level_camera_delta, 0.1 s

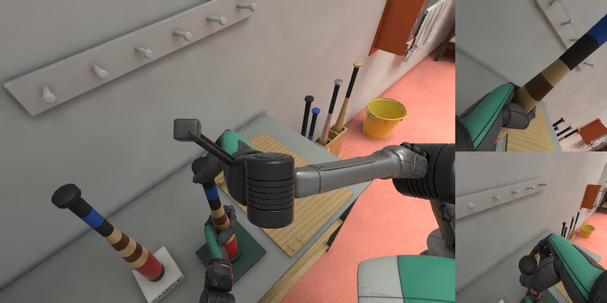R -82 353 282, -64 74 21, 32 0 95, 28, tips 17 17 125, 14 74 125, 6 45 63, -10 43 56, -22 41 51. L -52 619 319, 62 11 78, 78 1 -63, 0, tips 18 -53 118, 22 -61 122, 5 -42 108, -12 -88 122, -48 -112 95. Base. Camera 839, -9 75 66, 99 11 0

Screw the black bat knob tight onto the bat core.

R500500501500453500508t499494499i500507500m500499504r500499502l500499502 L499501500500500499500t501482490i499513495m500503498r500501500l499498497 B500500500
